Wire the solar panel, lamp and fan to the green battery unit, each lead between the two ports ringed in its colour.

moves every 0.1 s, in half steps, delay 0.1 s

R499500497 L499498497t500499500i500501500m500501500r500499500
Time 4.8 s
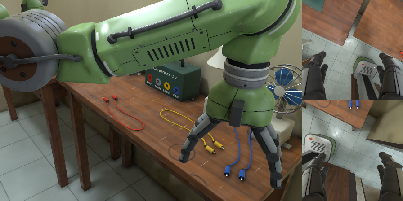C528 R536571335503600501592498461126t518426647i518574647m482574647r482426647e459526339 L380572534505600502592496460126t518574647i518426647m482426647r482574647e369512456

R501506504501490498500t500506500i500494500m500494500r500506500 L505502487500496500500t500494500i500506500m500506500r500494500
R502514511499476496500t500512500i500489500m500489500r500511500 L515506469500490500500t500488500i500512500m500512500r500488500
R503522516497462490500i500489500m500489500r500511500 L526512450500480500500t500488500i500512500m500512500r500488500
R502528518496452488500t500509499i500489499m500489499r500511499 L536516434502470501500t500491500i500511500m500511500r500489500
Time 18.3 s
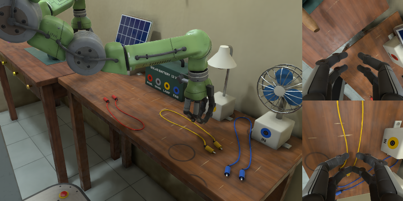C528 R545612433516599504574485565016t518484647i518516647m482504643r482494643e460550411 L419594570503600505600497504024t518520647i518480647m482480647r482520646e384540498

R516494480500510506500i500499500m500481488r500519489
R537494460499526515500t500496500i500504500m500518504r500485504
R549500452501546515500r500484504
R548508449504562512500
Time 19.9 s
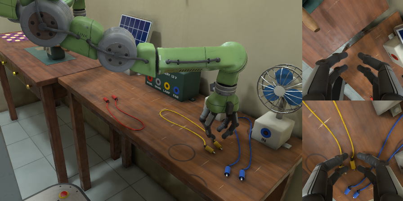C528 R556620422499600505598500519016t518484646i518516646m482517645r482484645e481548411 L419594570503600505600497504024t518520647i518480647m482480647r482520646e384540498

R498528499t500497501i500503501m500502501r500498501
R498520499
R498512499
hold
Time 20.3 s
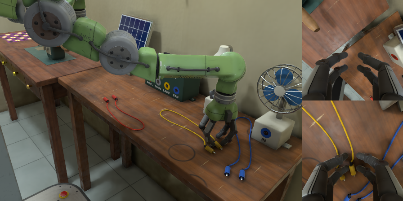C528 R556624422499600505598500519020t518482646i518518646m482517646r482483646e481549411 L419594570503600505600497504024t518520647i518480647m482480647r482520646e384540498

hold
Rm500502501r500498501
hold
Rt500505500i500495500m500497501r500503501
hold
Rt500505500m500496501
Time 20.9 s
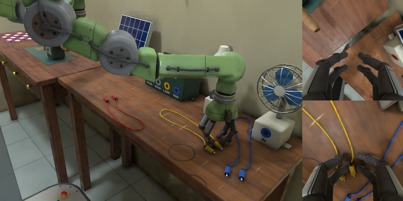C528 R556624422499600504598500519020t518482647i518518646m482517646r482483646e481549411 L419594570503600505600497504024t518520647i518480647m482480647r482520646e384540498

Rt500505500i500495500m500495500r500505500
Rt500505500i500495500m500495500r500505500
Rt500505500m500494500r500505500
Rt500505500i500495500m500499500r500501500
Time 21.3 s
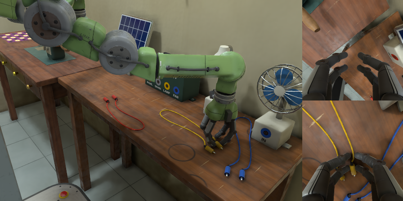C528 R557624422500600504598500519005t518490647i518511647m482513647r482485647e481549411 L419594570503600505600497504024t518520647i518480647m482480647r482520646e384540498

Rt500505500i500495500
Rt500504500i500495500r500500499
Rt500503499i500495498m500492498r500507498
Rt500511494i500484491m500480492r500520492
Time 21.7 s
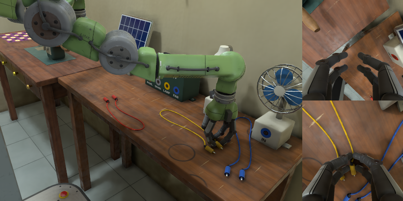C528 R557624422500600504598500519000t518494647i518507647m482513647r482485647e481549411 L419594570503600505600497504024t518520647i518480647m482480647r482520646e384540498

Rt500520488i500472482m500468483r500532484
R494506498497500501500t500525483i500465475m500462475r500539476
R494506500494500500500t500524485m500462476
R496506501494500500500r500537477
